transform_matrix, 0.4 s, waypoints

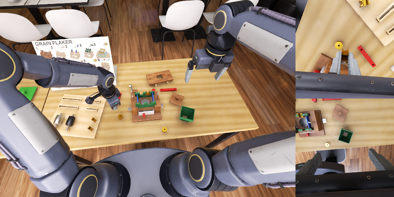R 365 -256 332, 0 0 -100, 0 -100 0, 110. L 406 126 112, 0 0 -100, 88 47 0, 14. Base. Camera 41 -8 734, 53 -6 -84, -11 -99 0
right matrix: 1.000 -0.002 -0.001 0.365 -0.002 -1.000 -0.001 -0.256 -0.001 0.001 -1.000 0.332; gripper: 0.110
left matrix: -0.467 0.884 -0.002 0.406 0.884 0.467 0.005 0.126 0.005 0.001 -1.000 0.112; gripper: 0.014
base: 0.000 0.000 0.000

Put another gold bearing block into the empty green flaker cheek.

right matrix: 1.000 -0.002 -0.002 0.365 -0.002 -1.000 0.000 -0.256 -0.002 0.000 -1.000 0.332
left matrix: -0.118 0.993 -0.007 0.408 0.993 0.118 -0.003 -0.018 -0.002 -0.008 -1.000 0.162; gripper: 0.000
